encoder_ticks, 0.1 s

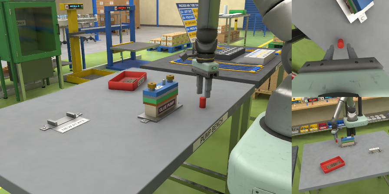R joints 19 38 -27 115 29 34 58, 390 -301 59, 0 0 -100, 83 -56 0, 42. Torso joints 582. Base. Camera 6 637 383, 54 -78 -32, -83 -56 -1
2265,2477,1743,3354,2383,2439,2710,42,582,0,0,2048

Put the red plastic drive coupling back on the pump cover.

2272,2489,1752,3353,2391,2428,2704,42,582,0,0,2048
